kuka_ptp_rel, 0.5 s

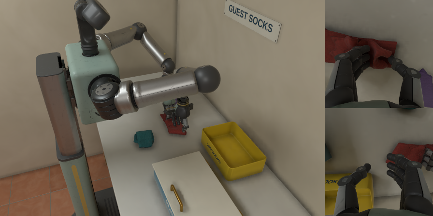R joints 106 21 -118 115 -60 3 89, 441 -63 112, 1 6 -100, -4 100 6, 38, tips 0 -29 145, 23 27 147, 0 27 146, -23 27 146. L joints 92 36 -119 109 -60 -6 73, 460 165 24, 0 -6 -100, -4 100 -6, 43, tips 0 31 145, 23 -29 147, 0 -30 147, -23 -29 147. Torso joints 754. Base. Camera -29 -1057 1017, 28 76 -58, 94 -35 -1

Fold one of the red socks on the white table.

R: PTP_REL {A1 -0.07, A2 -0.10, A3 -0.04, A4 -0.27, A5 0.03, A6 0.07, A7 -0.15}
R: GRIP(38.8)
L: PTP_REL {A1 -0.66, A2 -0.39, A3 -0.08, A4 -0.72, A5 0.38, A6 -0.26, A7 -0.31}
L: GRIP(43.3)
